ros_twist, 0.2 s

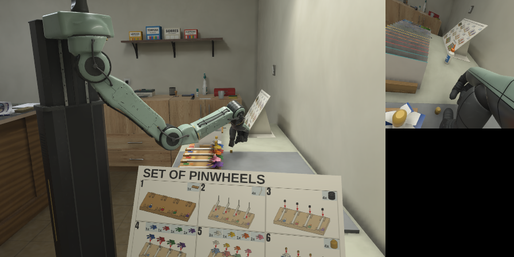R 212 693 53, -22 2 -98, -17 98 6, 12, tips 22 34 129, 24 79 131, 8 53 90, -13 48 80. Base. Camera 1105 -573 498, -67 71 -22, 73 68 -2

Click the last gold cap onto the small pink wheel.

twist: {linear: {x: -0.011, y: 0.000, z: -0.030}, angular: {x: 0.00, y: 0.00, z: 0.00}}
gripper: {position: 0.012}
thumb: {thumb_x: 0.000, thumb_y: 0.000, thumb_z: 0.000}
index: {index_x: 0.000, index_y: 0.000, index_z: 0.000}
middle: {middle_x: 0.000, middle_y: 0.000, middle_z: 0.000}
ring: {ring_x: 0.000, ring_y: 0.000, ring_z: 0.000}
cmd_vel: {linear: {x: 0.000, y: 0.000}, angular: {z: 0.00}}
